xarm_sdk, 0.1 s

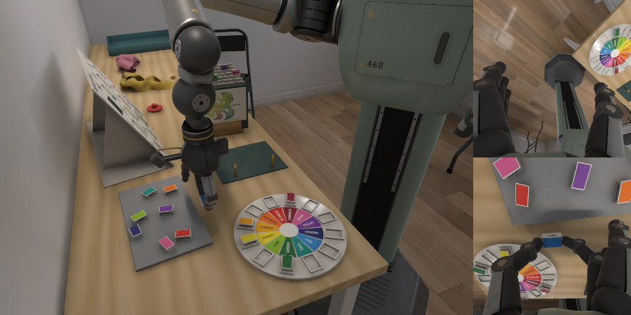R 501 -275 64, 1 0 -100, -55 -83 -1, 26, tips 0 -23 145, 23 86 142, 0 22 147, -23 86 142. L 443 199 319, 0 0 -100, 0 -100 0, 126, tips 0 76 145, 23 -74 147, 0 -74 147, -23 -74 147. Base. Camera 886 87 515, -68 -48 -56, -56 83 -3
right.set_servo_cartesian([501.4, -274.7, 64.1, -179.7, -0.4, -33.5])
right.set_gripper_position(178)
right.move_thumb(0.0, -22.6, 144.8)
right.move_index(23.0, 85.8, 141.8)
right.move_middle(0.0, 21.5, 146.8)
right.move_ring(-23.0, 86.1, 141.9)
left.set_servo_cartesian([442.6, 198.7, 319.4, -179.9, 0.1, 0.0])
left.set_gripper_position(850)
left.move_thumb(0.0, 75.7, 144.9)
left.move_index(23.0, -74.0, 146.6)
left.move_middle(0.0, -74.0, 146.6)
left.move_ring(-23.0, -74.0, 146.6)
base.move(0.0, 0.0, 0.0)

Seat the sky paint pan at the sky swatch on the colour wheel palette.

right.set_servo_cartesian([492.3, -221.7, 63.8, -179.7, -0.3, -28.4])
right.set_gripper_position(79)
right.move_thumb(0.0, -15.7, 142.9)
right.move_index(23.0, 83.5, 142.6)
right.move_middle(0.0, 11.4, 143.4)
right.move_ring(-23.0, 88.8, 140.0)
left.set_servo_cartesian([442.9, 198.8, 319.2, -180.0, 0.1, 0.0])
base.move(0.0, 0.1, 0.0)
